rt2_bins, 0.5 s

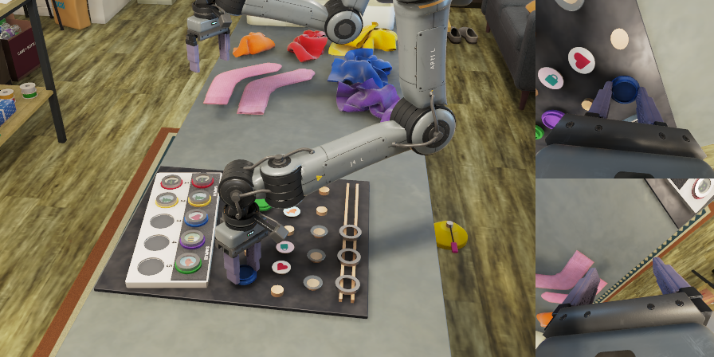R 490 -188 238, 0 0 -100, 57 82 0, 94. L 306 372 36, 0 0 -100, 60 80 0, 43. Base. Camera 120 1257 859, 13 -82 -56, -99 -15 -1

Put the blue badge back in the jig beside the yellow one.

0 128 128 128 128 128 128 0 133 125 142 128 128 128 151 128 128 128
